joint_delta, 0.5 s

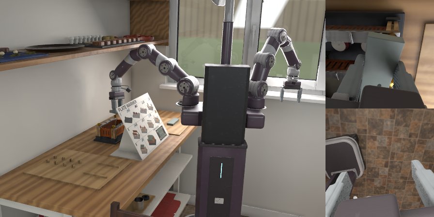R joints 47 18 6 112 0 44 -47, 304 -450 236, 0 0 -100, 0 -100 0, 94. L joints 68 53 -4 85 -8 54 -2, 210 627 144, -15 -7 -99, 87 -48 -10, 46. Torso joints 726. Base. Camera -1826 182 717, 96 8 -26, 8 -100 2

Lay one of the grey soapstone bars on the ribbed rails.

R500500500500500499500500 L541523508482506499573491 B500500500
